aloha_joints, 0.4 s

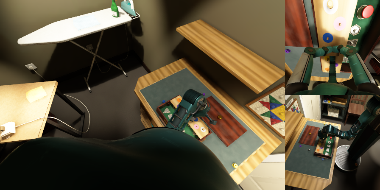R joints 10 12 117 -30 -97 -140, 452 -119 100, 5 0 -100, -47 88 -2, 8, tips 0 -8 147, 6 3 150, -18 11 152. Torso joints 686. Base. Camera 91 29 765, 47 22 -86, 43 -90 0
[0.175, 0.207, 2.037, -0.524, -1.696, -2.437, 0.05, 0.000, -0.008, 0.147, 0.006, 0.003, 0.150, -0.018, 0.011, 0.152, 0.686, 0.000, 0.000, 0.000]

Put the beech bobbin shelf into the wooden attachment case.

[0.171, 0.190, 2.035, -0.525, -1.681, -2.423, 0.00, 0.000, -0.001, 0.143, -0.012, -0.008, 0.136, 0.007, -0.004, 0.137, 0.686, 0.000, 0.000, 0.000]
